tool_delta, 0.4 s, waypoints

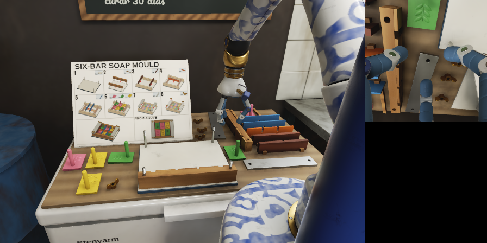R 160 368 733, -1 100 -1, -96 -1 27, 51, tips 0 -34 147, 29 17 146, -29 17 146. Base. Camera 1336, 0 46 89, 100 -1 0

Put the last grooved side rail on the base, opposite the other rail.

R423474515500498456499t500500500i500500500m499500500 B500501500
